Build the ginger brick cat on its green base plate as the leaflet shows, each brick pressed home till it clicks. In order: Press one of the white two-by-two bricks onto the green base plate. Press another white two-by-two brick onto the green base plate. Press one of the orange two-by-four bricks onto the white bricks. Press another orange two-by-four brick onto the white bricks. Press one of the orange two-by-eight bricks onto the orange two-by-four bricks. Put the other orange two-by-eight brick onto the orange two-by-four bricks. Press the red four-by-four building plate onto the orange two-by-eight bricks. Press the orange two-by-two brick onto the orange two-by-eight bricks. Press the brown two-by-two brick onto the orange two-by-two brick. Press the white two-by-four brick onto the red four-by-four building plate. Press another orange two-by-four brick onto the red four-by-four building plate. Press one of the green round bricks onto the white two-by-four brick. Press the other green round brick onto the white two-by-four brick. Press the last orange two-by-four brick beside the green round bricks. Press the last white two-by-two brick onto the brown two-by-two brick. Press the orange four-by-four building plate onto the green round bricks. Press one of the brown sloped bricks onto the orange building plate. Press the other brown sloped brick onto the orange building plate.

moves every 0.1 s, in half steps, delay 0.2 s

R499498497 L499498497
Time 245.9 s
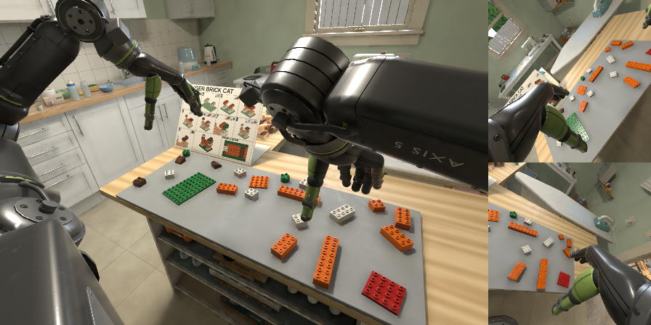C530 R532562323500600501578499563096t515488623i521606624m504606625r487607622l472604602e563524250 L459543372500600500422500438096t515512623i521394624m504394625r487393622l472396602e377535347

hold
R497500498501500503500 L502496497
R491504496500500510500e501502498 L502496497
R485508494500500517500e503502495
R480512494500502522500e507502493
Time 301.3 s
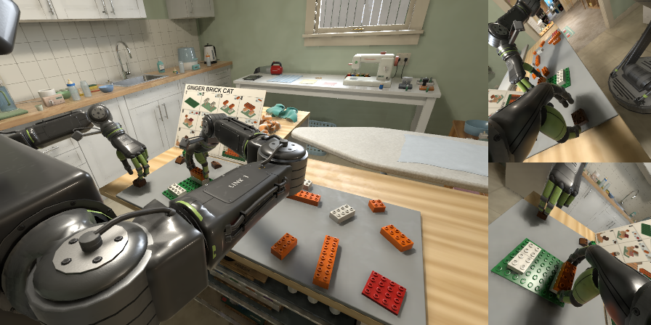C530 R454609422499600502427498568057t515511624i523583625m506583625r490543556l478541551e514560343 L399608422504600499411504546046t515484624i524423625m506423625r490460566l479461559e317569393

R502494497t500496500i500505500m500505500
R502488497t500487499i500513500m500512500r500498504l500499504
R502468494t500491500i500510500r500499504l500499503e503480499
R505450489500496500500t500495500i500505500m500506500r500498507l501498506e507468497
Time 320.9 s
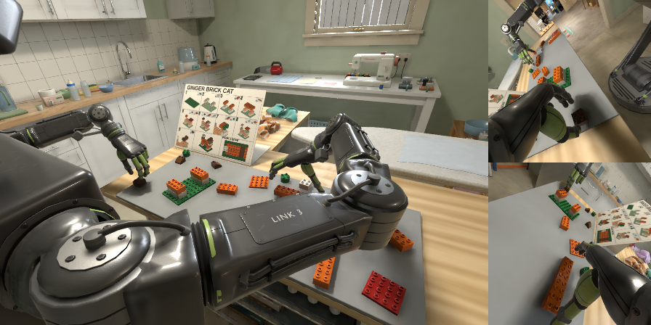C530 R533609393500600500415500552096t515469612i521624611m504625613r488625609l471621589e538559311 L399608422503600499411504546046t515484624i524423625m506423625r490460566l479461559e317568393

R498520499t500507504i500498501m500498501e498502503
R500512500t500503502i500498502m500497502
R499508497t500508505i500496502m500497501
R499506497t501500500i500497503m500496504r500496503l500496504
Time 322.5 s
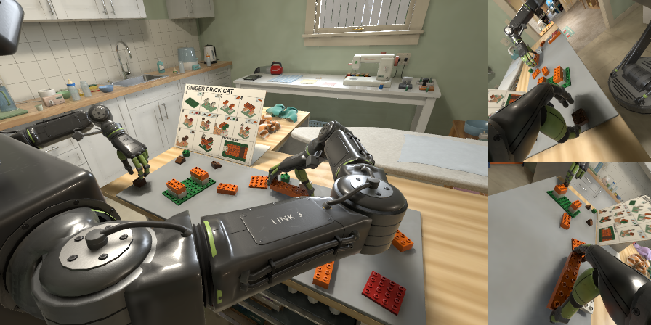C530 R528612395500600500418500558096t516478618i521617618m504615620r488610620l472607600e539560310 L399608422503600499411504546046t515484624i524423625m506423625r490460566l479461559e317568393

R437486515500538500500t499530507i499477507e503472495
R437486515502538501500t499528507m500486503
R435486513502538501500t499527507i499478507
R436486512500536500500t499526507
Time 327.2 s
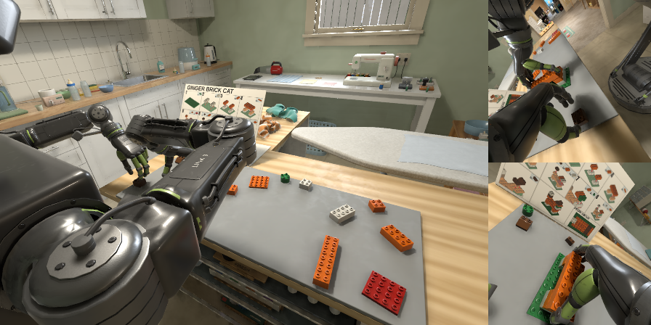C530 R443606416501600501566499575096t515477617i521617618m504615621r488610620l472607600e492552356 L399608422503600499411504546046t515484624i524423625m506423625r490460566l479461559e318569393

R502520497491500506500t497513504i499481507m501487503r500497501
R501520496496500502500t500524507i500483506m500492501
R501520496503498495500t500525507
R501520496510498490500t501526507i500482506
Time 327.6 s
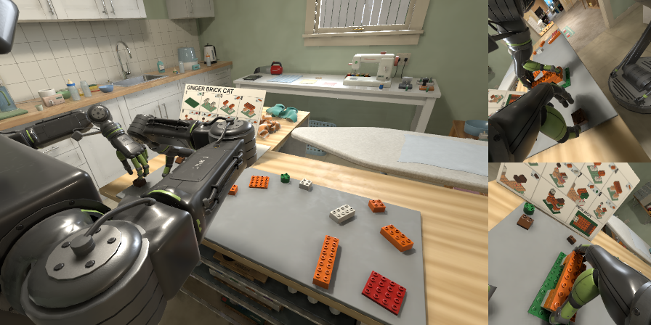C530 R443606416498600498566503575096t515477617i521617618m504615620r488610620l472607600e492554356 L399608421504600499411504546046t515484624i524423625m506423625r490460566l479461559e318569394

R502520494507500493500t500527507i500481507m500491502r500496501e494526501
R505518496t500529507i500479507m500490502e501530498
R505516496492500504500m500489502r500495501
R507516497486500510500r500496501
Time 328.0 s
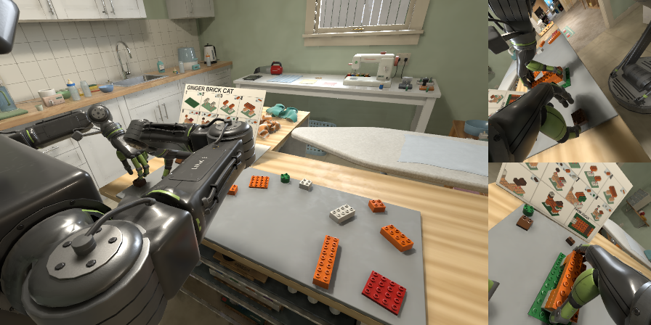C530 R443607416502600504566496575096t516478617i521618617m504616620r488610620l472607600e491555356 L399608421504600499411504546046t515484624i524423625m506423625r490460566l479461559e318568393

R504516498492500504500t500528507i499478508
R504518498498500499500t500531507i499476508m500488503r500495502
Rt500533507m500487503
Ri500475508
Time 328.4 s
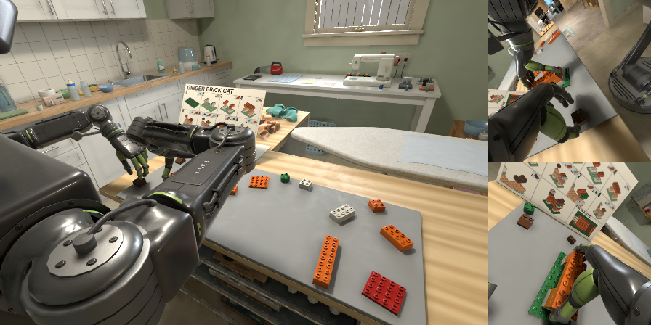C530 R443607416500600500566499575096t516479618i521619617m504617619r488612619l472607600e492557356 L398608421504600499411504546046t515484624i524423625m506423625r490460566l479461559e318569393

hold
R504516498496500502500
Rt502529507i500482507m500490502r500496501
R504508498t499508503i500494503m500497501r500499500
R506502499t499499499i500501499m500501499r500501499l500501499
R506500499t500497498i500502498m500503498r500503498l500503498
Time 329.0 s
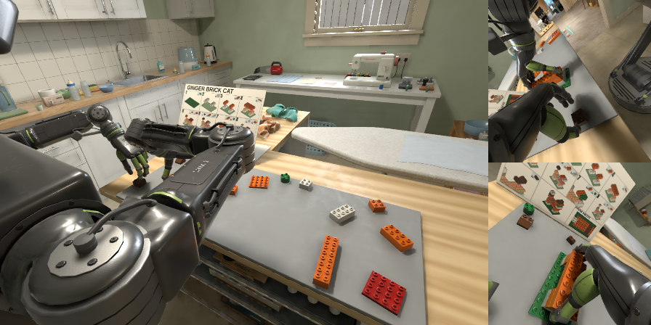C530 R443607416501600502566498575096t516479618i521619617m504617619r488612619l472607600e491557356 L399608421504600499411504546046t515484624i524423625m506423625r490460566l479461559e318569393

R506498499t504495497i500504497m500505496r500505497l500505496
R504494498t499492495i500505495m500507494r500513491l499511491
R502486497t495493495m500505496r500509493
R501470496t495495495i500501499m500502498r500507495l499508492
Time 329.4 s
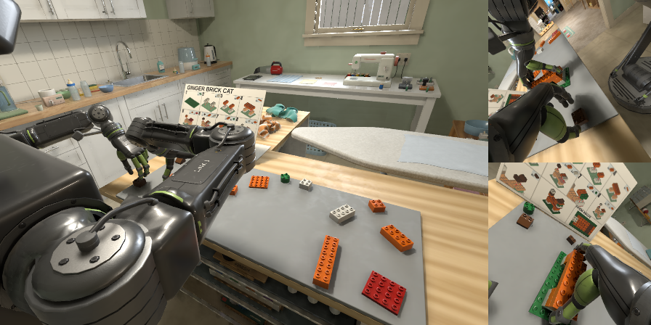C530 R443607416501600500566499575096t518475616i521622614m504621617r488615617l472610598e492557356 L399608422503600499411504546046t515484624i524423625m506423625r490460566l479461559e318569394

R498456496t499499499i500499501
R499456497t501501501i500498502
R499468497t501504504i500494505m500494505r500494505l500494506
R502482497t500510507i500487509m500488509r500487509l500488510
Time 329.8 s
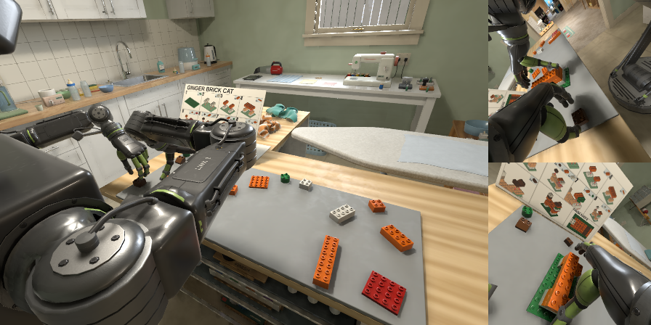C530 R443603416500600500566500575096t514468610i521626611m504625613r488625610l471619591e492554356 L399608422503600499411504546046t515484624i524423625m506423625r490460566l479461559e317568393

Rt500511507i500487509m500488509r500487509l500488509
R501498496t500509505i500486508m500487507r500486507l500490507
Rt501506503i500487506m500487505r500487504
Rt500504502i500488504m500487503r500488502
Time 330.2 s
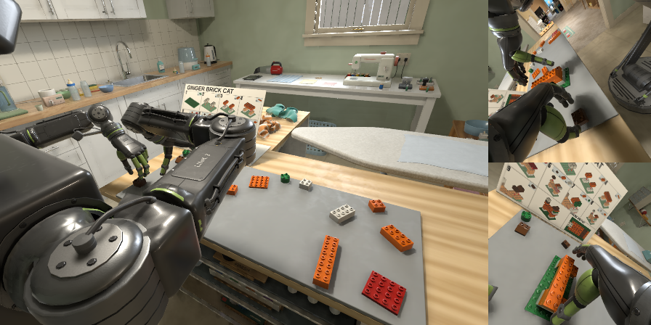C530 R443598416500600500566500575096t515476617i521614619m504615621r488615618l472608600e492552356 L399608422503600499411504546046t515484624i524423625m506423625r490460566l479461559e317568393

R499500494502502501500t500506503i500496502m500496501l501498501
Rt500509504i500496501m500496500l501497502
Rt500508503i500499500m500501500
R501498496t500508502i500493501m500496500l500498501
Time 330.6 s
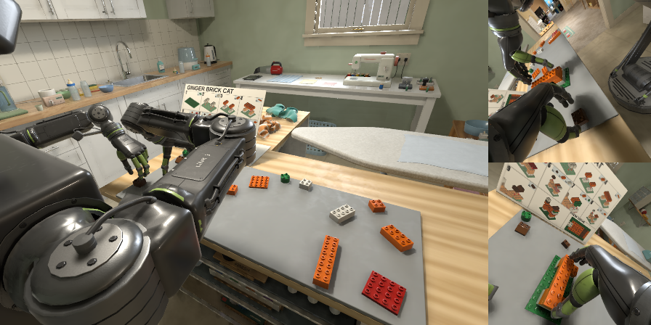C530 R443598415500600500566500575096t515483621i521601625m504601626r488601621l472602603e492552356 L399608422504600499411504546046t515484624i524423625m506423625r490460566l479461559e317568393

Rt500501501i500499500m500498500
Rt500507501i500499500m500499500
R501498496t500502500i500502499m499500500
R501498496501502498500
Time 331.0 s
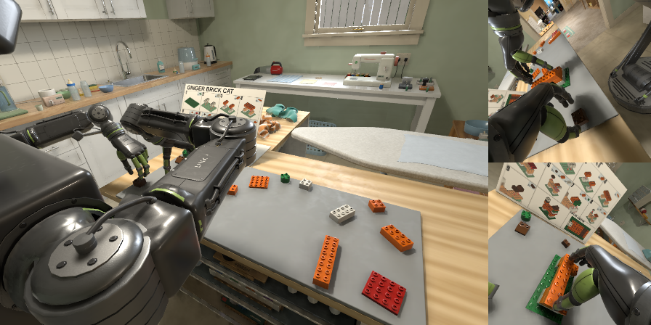C530 R443598415500600500567500575091t515493624i521597626m504600625r488599621l473598606e492552356 L399608422503600499411504546046t515484624i524423625m506423625r490460566l479461559e317568393

R501498496
R499498494
Rm501500500
R499502497
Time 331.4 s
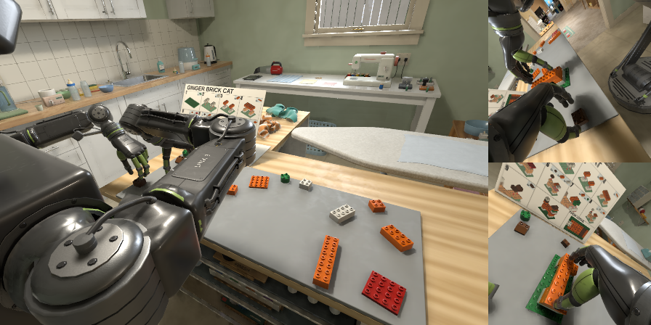C530 R443598415501600501567499574089t515495624i521598625m503599625r488599621l473598606e492552356 L399608422503600499411504546046t515484624i524423625m506423625r490460566l479461559e317568393

R501504498
R502508497
R502512497
R499516497e496500502
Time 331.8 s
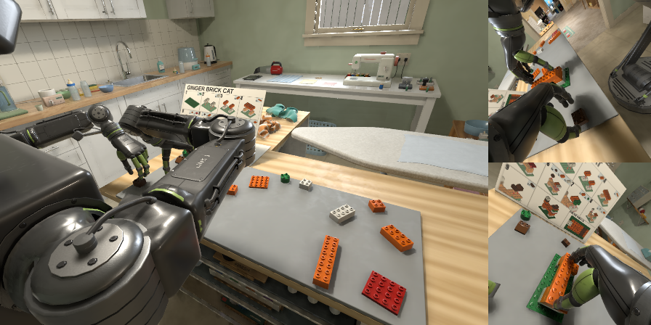C530 R443599414501600501567499574089t515495624i521599625m504599625r488599621l473598606e492553356 L399608422503600499411504546046t515484624i524423625m506423625r490460566l479461559e317568393

R499520497e497504501
R501526496
R499530497
R499528497497498501500t499504501m501498501
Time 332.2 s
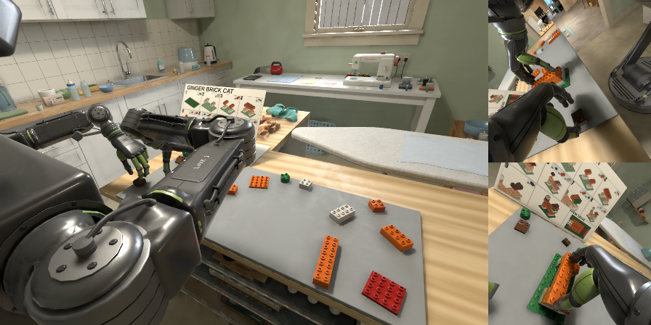C530 R443601414501600502568498574092t516493624i520599625m503600625r488599621l473598606e492553356 L399608421503600499411503546046t515484624i524423625m506423625r490460566l479461559e317569394

Ri502498501
R501516498t499505502
R501506498t499506502
R501494498t499506502i502497502m501497502
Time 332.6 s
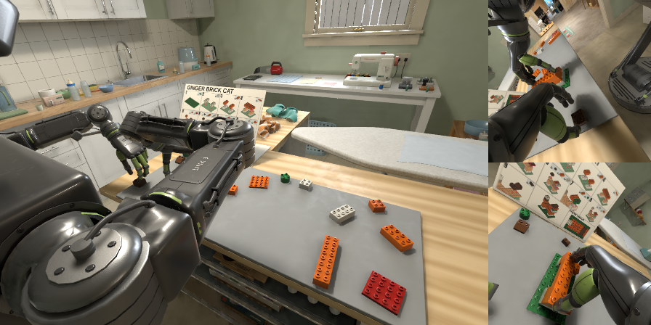C530 R443601414502600503568496573094t515491623i520600625m503600624r488599621l473598606e491553356 L399608421504600499411504546046t515484624i524423625m506423625r490460566l479461559e318569394

R499484497498498503500t499503501i502499502m501502502r500504500l499504498
R499484497i502502500
R499486497t499497499m500504500
R501484496t500496499i499504499m500502499l500502499e497482501
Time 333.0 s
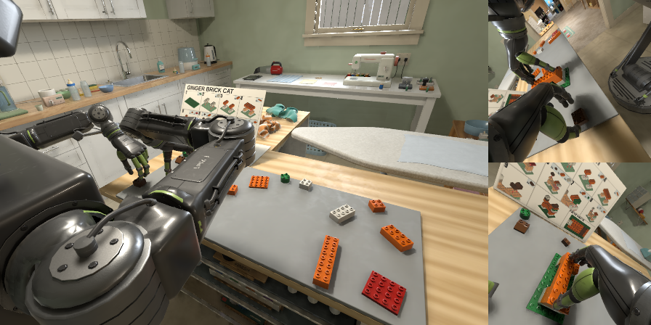C530 R443600414501600501568498574089t515495625i522599626m504599626r488600621l472598605e491553356 L399608422503600499411504546046t515484624i524423625m506423625r490460566l479461559e318569394

R501484496e497476501
R501486498e497480501
R501490498e494480501
hold
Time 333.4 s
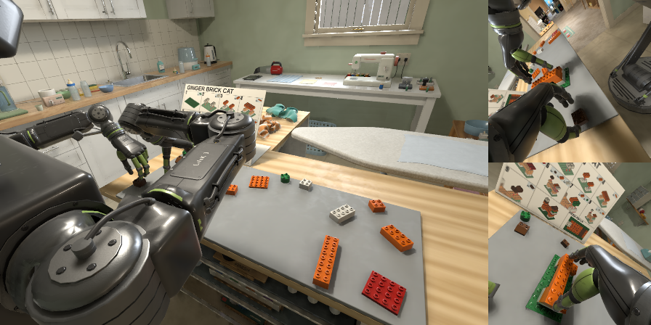C530 R443597414501600501567499574094t515492624i522601626m504603626r488603621l472601604e492549356 L399608422503600499411504546046t515484624i524423625m506423625r490460566l479461559e317569393

hold
hold
hold
R515500486t500495498i500505498m500506498r500506499l500505497
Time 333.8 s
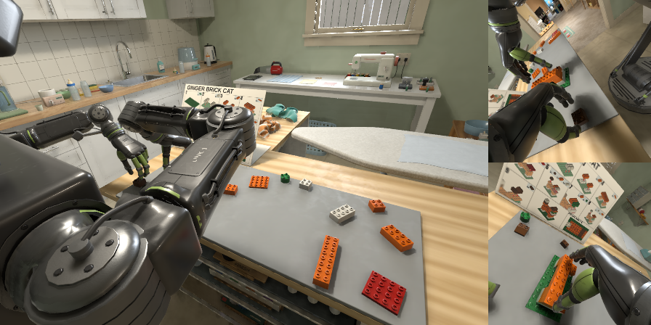C530 R443596414501600501567499574096t515491624i521603625m504603626r488603621l472602604e492547356 L399608422504600499411504546046t515484624i524423625m506423625r490460566l479461559e317569393

R532500471500496500500t500486494i500518490m500518491r500518491l500512491
R556502454500494500500t503478488i500520488m500516491r500521488l499516488
R574504439499492502500t501482489m500511492r500515490
R585506430499490502500t499490493i500507494m500508494r500507495l499508493e596498442
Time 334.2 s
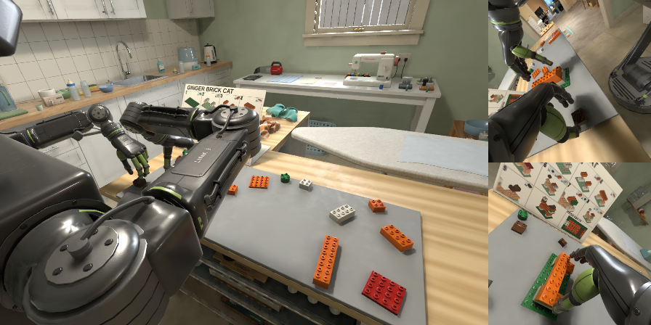C530 R446596412501600501566499575096t515487622i521608623m504610623r488610619l472606601e496547354 L399608422504600499411504546046t515484624i524423625m506423625r490460566l479461559e317569393

R587506426498488499500t498497497l499505495
R586504428498490499500
R583506429499490502500
R586506428499490502500
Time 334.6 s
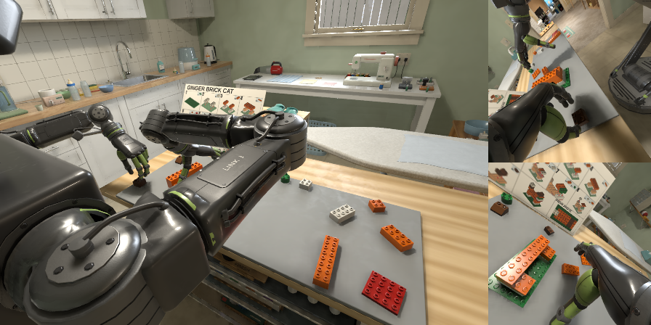C530 R461597400500600501562499579096t516469612i521623613m504622614r488625610l471618591e516547342 L399608422504600499411504546046t515484624i524423625m506423625r490460566l479461559e317568393

R586506428498490499500l500501499e573498395
R586504428498490499500
R586504428500490500500
R588506429499490502500
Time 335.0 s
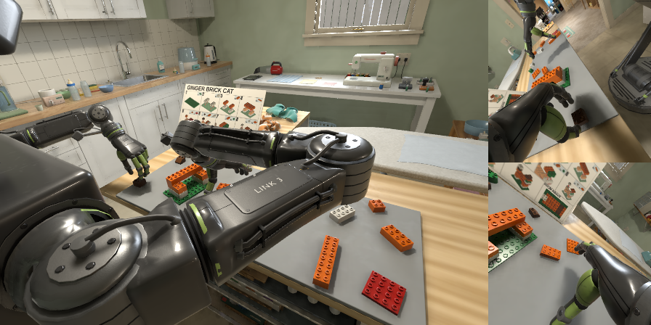C530 R480599384500600501555500583096t515469611i521624612m504625613r488625610l471620589e534549320 L399608422504600499411504546046t515484624i524423625m506423625r490460566l479461559e317569393

R588506429499490502500
R586506428500494500500e514506357
R585506430e499500364
R586504428
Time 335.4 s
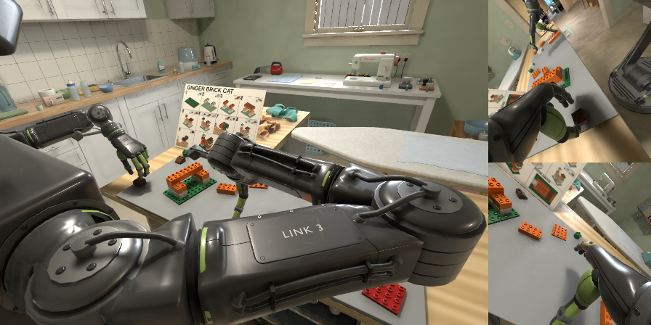C530 R502601366500600500547500588096t515469611i521624612m504625613r488625610l471621589e544551289 L399608422504600499411504546046t515484624i524423625m506423625r490460566l479461559e317569393

R585504430500500500500
R586506428
R585508430
R578510437
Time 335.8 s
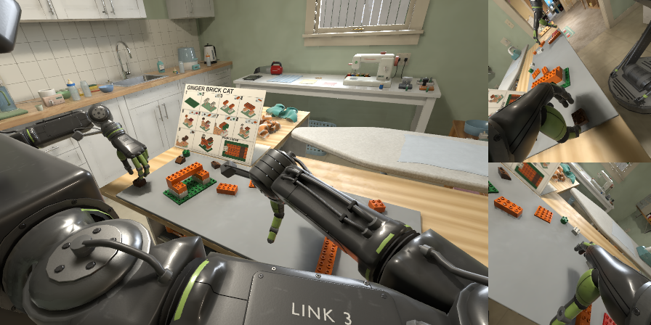C530 R518602353500600500546500589096t515469611i521624612m504625613r488625610l471621589e542552259 L399608422504600499411504546046t515484624i524423625m506423625r490460566l479461559e317568393

R565512448
R544516465
R522516481
R507510493
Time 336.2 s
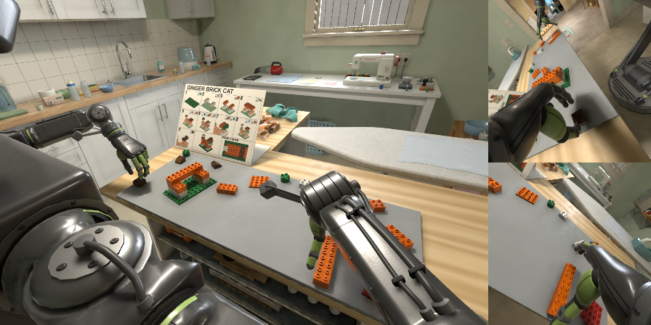C530 R537605337500600500546500589096t515469611i521624612m504625613r488625610l471621589e533552239 L399608421503600499411504546046t515484624i524423625m506423625r490460566l479461559e317568393

hold
R500500500
hold
hold
